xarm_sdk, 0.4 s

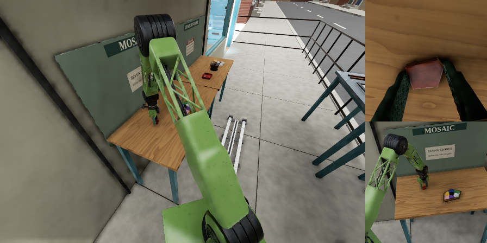R 827 198 863, 0 0 -100, 97 -26 0, 50. Base. Head -14 44. Camera 20 175 1610, 70 -17 -70, -24 -97 0
arm.set_servo_cartesian([827.5, 198.0, 862.9, 179.9, 0.0, 74.9])
arm.set_gripper_position(408)
base.move(0.0, 0.0, 0.0)
head.move(-13.9, 44.1)

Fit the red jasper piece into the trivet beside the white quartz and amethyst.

arm.set_servo_cartesian([827.9, 197.4, 885.9, 179.9, 0.0, 74.9])
arm.set_gripper_position(366)
base.move(0.1, 0.0, 0.0)
head.move(-14.0, 44.1)
